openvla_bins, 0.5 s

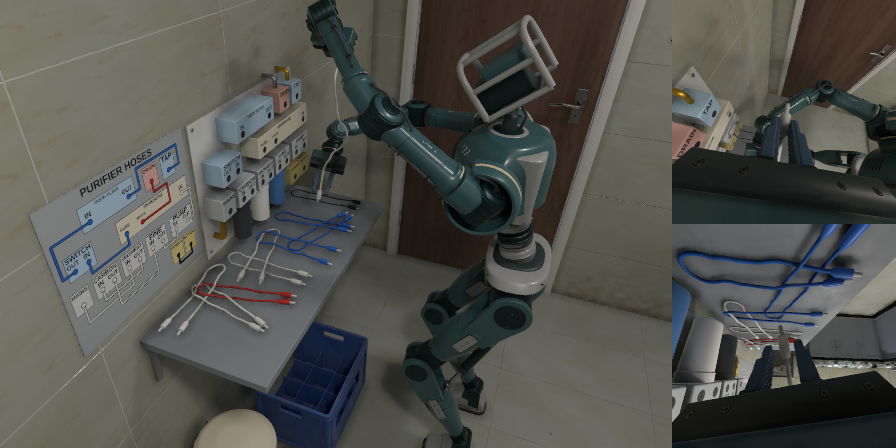R -49 -107 1576, -26 94 -22, 96 26 -2, 28. L 17 -469 1399, 24 16 96, 94 20 -27, 13. Base. Camera 1763, 1 -83 -56

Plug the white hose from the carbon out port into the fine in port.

127 130 125 128 128 128 1 128 128 128 128 128 128 0 128 128 128
